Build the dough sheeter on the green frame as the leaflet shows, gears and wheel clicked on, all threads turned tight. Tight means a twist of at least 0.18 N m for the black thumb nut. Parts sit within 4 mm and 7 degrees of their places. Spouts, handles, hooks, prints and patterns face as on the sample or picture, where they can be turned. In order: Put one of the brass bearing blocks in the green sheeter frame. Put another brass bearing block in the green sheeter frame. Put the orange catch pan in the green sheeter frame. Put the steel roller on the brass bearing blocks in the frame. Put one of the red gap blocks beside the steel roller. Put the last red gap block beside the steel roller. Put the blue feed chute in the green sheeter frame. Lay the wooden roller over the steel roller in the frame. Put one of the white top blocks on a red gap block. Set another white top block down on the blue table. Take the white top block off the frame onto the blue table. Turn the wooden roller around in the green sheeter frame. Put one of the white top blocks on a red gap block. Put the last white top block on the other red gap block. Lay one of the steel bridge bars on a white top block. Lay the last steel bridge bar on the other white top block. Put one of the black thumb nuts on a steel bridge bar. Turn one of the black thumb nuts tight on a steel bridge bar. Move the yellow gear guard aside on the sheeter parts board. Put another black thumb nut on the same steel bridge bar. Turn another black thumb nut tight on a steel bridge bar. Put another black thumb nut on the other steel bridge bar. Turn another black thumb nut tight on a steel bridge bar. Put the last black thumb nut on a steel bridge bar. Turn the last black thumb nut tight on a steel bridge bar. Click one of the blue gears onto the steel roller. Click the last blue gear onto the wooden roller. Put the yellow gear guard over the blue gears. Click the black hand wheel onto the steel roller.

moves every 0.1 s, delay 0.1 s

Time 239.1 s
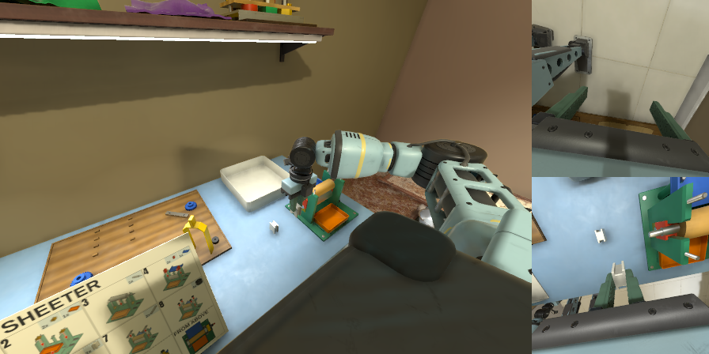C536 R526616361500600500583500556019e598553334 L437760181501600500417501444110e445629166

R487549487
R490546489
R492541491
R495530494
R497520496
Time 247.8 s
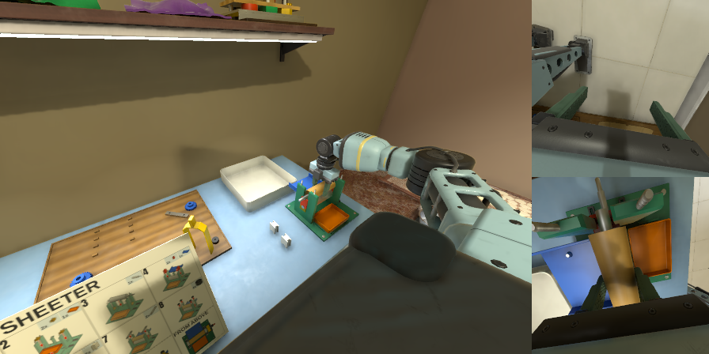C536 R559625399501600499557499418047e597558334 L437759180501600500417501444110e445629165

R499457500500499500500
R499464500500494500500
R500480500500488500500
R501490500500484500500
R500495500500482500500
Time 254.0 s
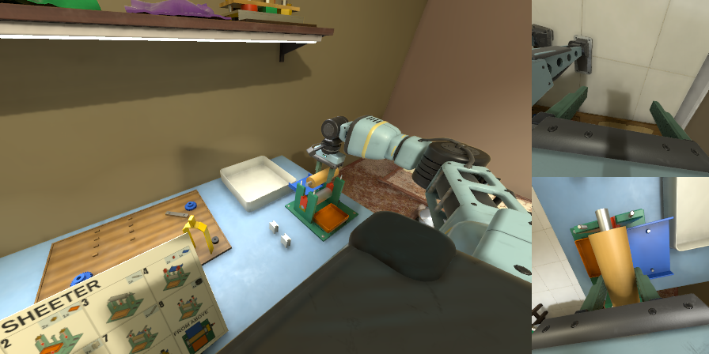C536 R560612400499600501443499582047e599554333 L436760181501600500417501444110e445629166

R499517500
R500515500
R500510500
R500505500
R500503500
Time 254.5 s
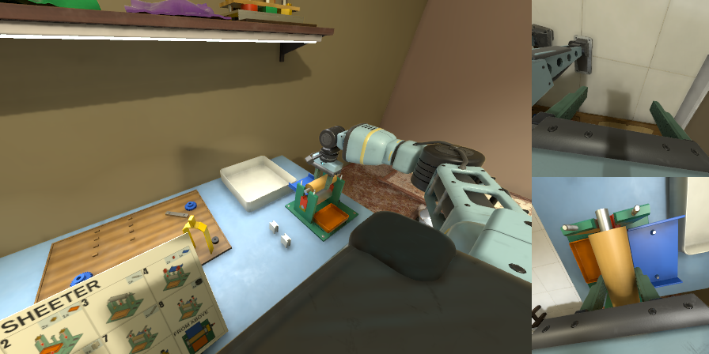C536 R559619400499600501443499582047e598555333 L436760181501600500417501444110e445629166

R500501500
R500500500
hold
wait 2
R500501500
R500503500
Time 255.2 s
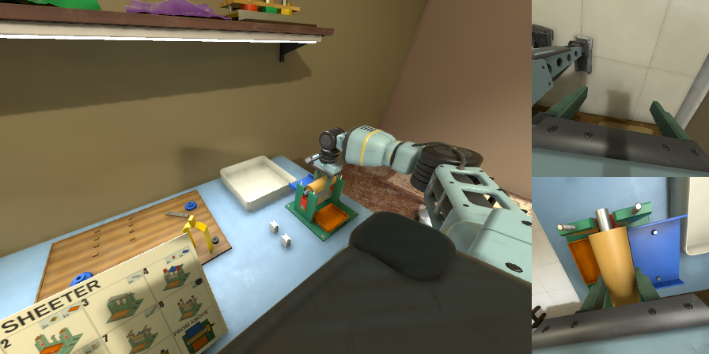C536 R560620400499600501443499582047e598556333 L436760181501600500417501444110e445629166

R500504500500501499500
R500504500
R500505500
R500505500
R500505500
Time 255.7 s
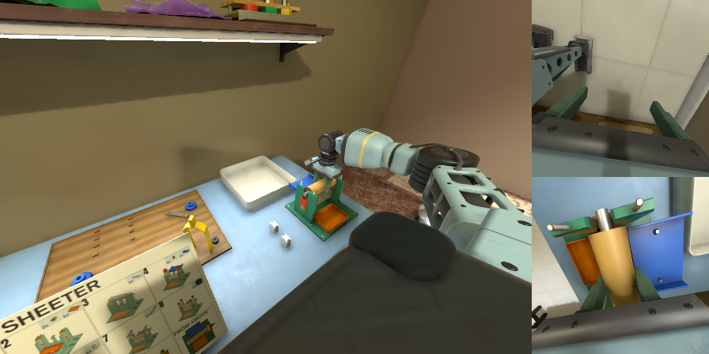C536 R560623400500600501444500583047e597556334 L436760181501600500417501444110e445629166

R500505500
R500505499
R500507499
R500508500
R500508500
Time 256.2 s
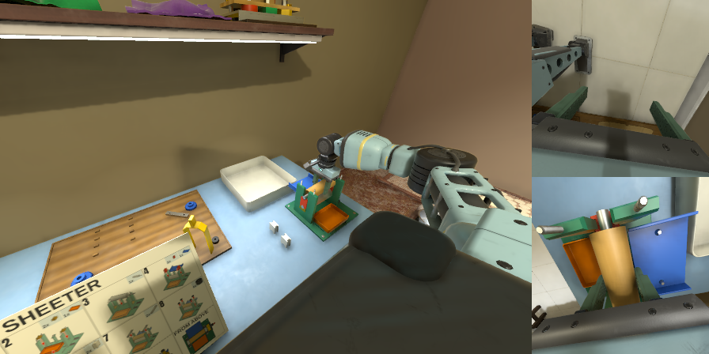C536 R559625400501600501444499583048e597557334 L437760181501600500417501444110e445629166

R501509500
R501500501500500500500
R501500500499500500500
hold
hold
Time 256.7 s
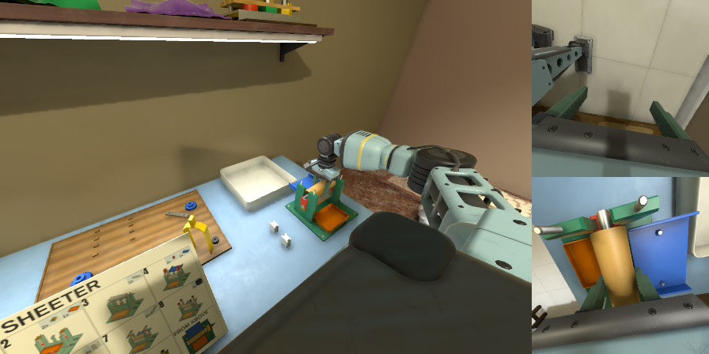C536 R559625400501600501444500583047e597557334 L437760180501600500417501444110e445629166

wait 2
R501500501500500501500
R501502501500500502500
R501503501
R501506501499499502500
R501508501
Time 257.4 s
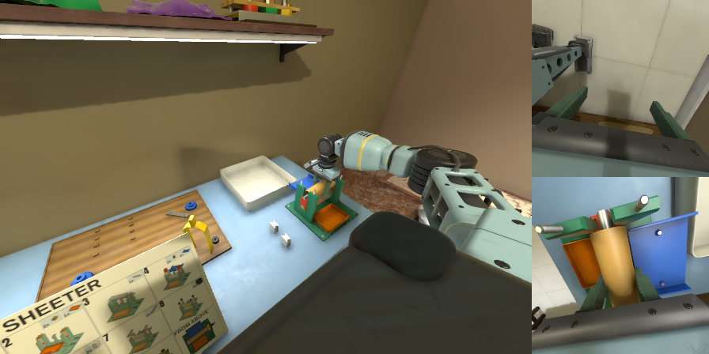C536 R560626400500600502444499583047e597558334 L436760181501600500417501444110e445629166

R501510501
R501500501500500500500
hold
hold
hold
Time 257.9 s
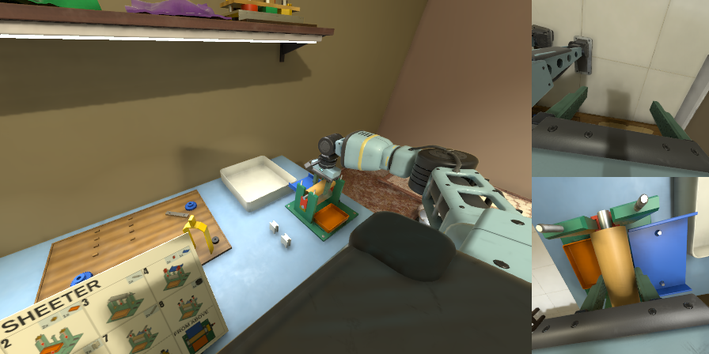C536 R559625400499600501444499583047e598558333 L437760181501600500417501444110e445629166

hold
hold
R501501501
R501502501500499500500
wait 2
R501503501
R501503501500500500500
R501503500500501500500
R501502500
hold
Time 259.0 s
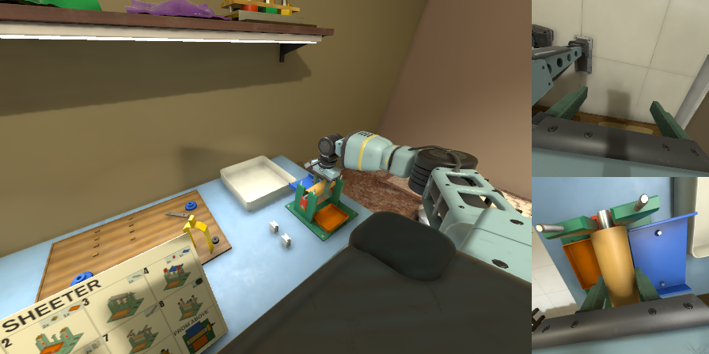C536 R559626400499600501444498583047e598558334 L436760181501600500417501444110e445629166

hold
R500502500
hold
R501503501
hold
R501502501
R502502500
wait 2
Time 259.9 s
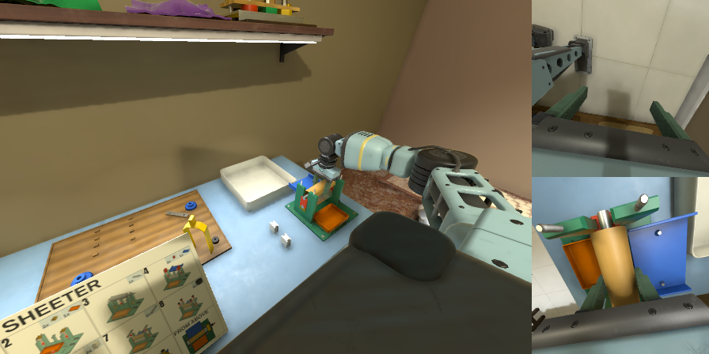C536 R559626400499600501444498583047e598558334 L437760181501600500417501444110e445629166

R502503499
R501503498
R501502499
R500502500
R499503500
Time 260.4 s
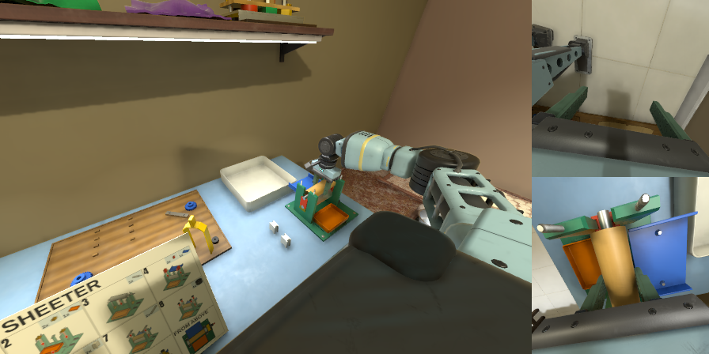C536 R559626400498600501444498583047e598558333 L436760181501600500417501444110e445629166

R498502500
R499502501
R499502502
R498502503
R499502503
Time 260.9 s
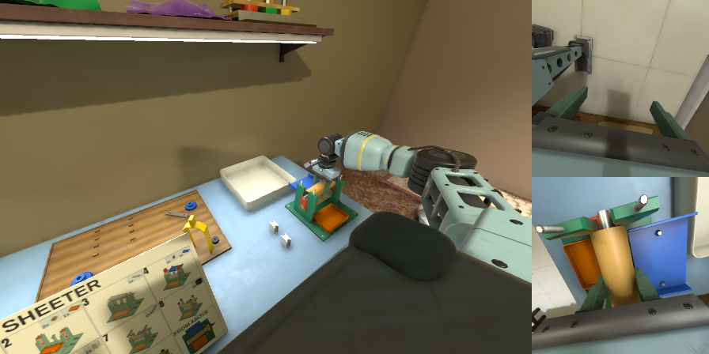C536 R559626400499600501444499583047e597558334 L436760181501600500417501444110e445629166

R500502504
R500501502501500499500
R499501500501498499500
R499502500501497500500
R500502500500497500500
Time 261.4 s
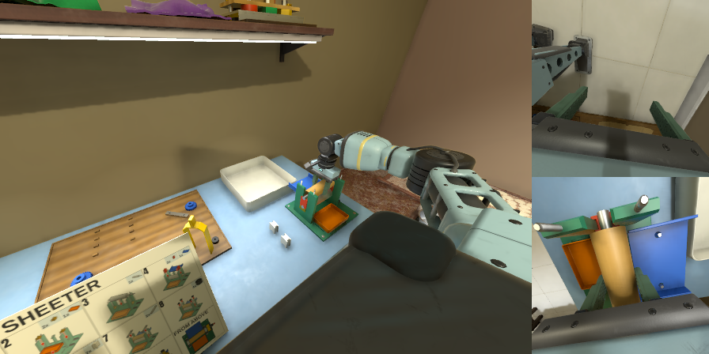C536 R559626400498600500441499581047e597558334 L436760181501600500417501444110e445629166

R500502500499497500500
R499502500499498501500
R499502500499499501500
R499502500500500501500
R499502500500501501500
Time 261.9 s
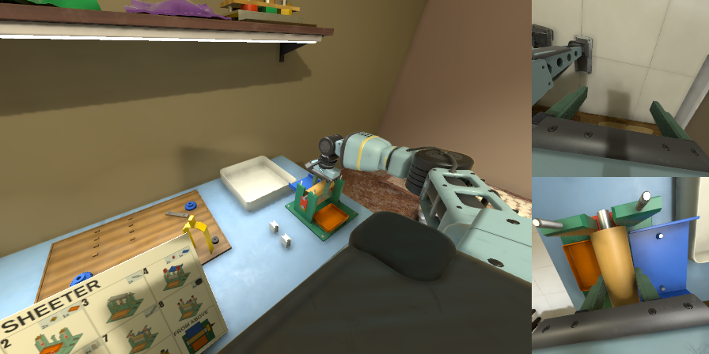C536 R559627400495600498441499581047e596559334 L436760181501600500417501444110e445629166

R499502499500501501500
R499502499499501501500
R499502500
R499502500
R499502500500500501500
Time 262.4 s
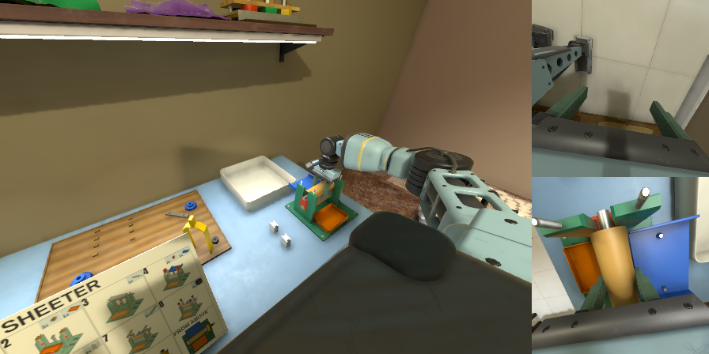C536 R559628400493600497442498582047e597559334 L436760181501600500417501444110e445629166

R499503500
hold
R500502500500500500500
R500502500499500501500
hold
R500500500500500500500
hold
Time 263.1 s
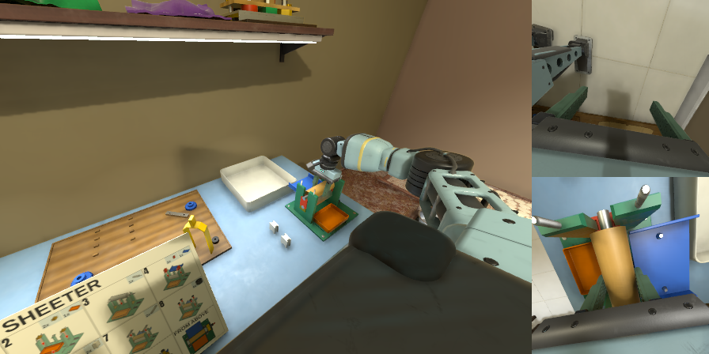C536 R559628400491600497443498582047e597559334 L436760181501600500417501444110e445629166

hold
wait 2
R501499501
hold
R501499501
hold
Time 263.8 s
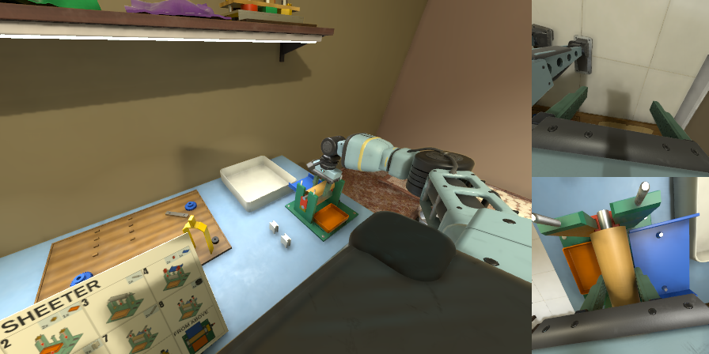C536 R559628400491600497443498582047e597559334 L436760181501600500417501444110e445629166

hold
hold
R500500500500500500510
R500500500500500500509
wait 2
R500497500
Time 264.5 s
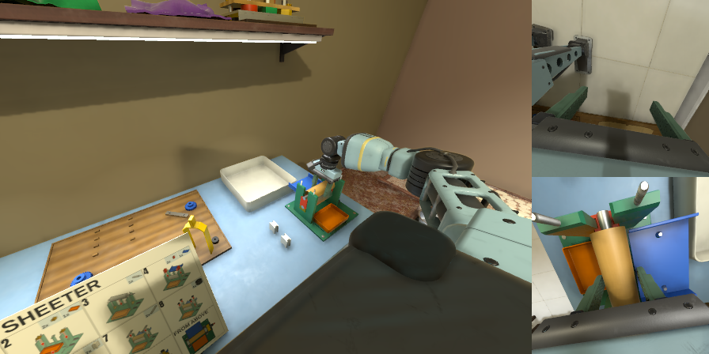C536 R559628400491600497443498582056e597559334 L436760181501600500417501444110e445629166

R500489500
R500478500500501500500
R500467500500504500500
R497463497500508499500
R494466493499513498500
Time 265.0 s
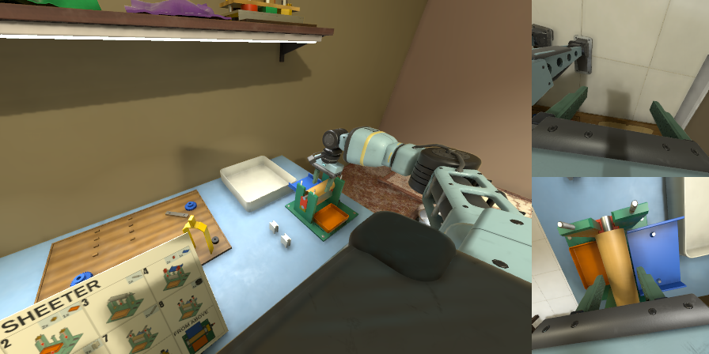C536 R559619400491600497445498583056e598557333 L436760181501600500417501444110e445629166

R489472489499517498500
R484479484499518499500
R480485479499518499475
R478490477499518498500
R477496476499518498500
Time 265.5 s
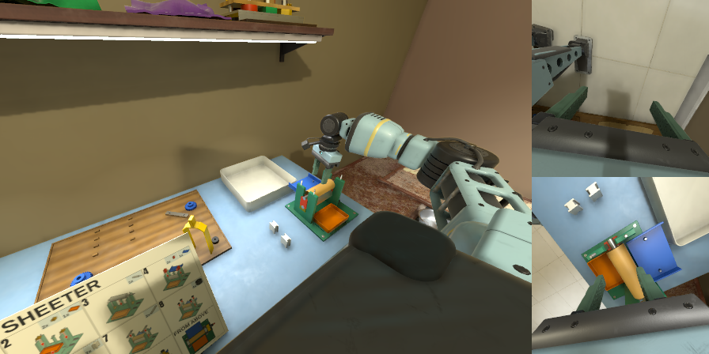C536 R552604393493600498472500596048e601553332 L436760181501600500417501444110e445629166

R477500476499518499500
R477503476499518499500e500497500
R477505475499518499500
R478507476499518499500
R479512476499518499500
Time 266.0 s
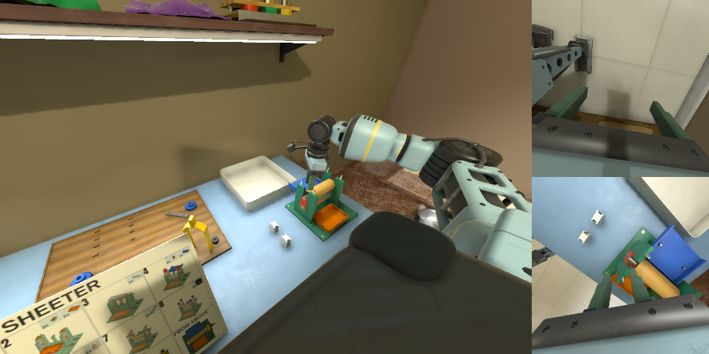C536 R539604380495600499506501600031e601552331 L436760181501600500417501444110e445629166

R480515477499518499500
R482518478499518499500
R484521480500518499500
R486523481500518499500
R487525482500518499500
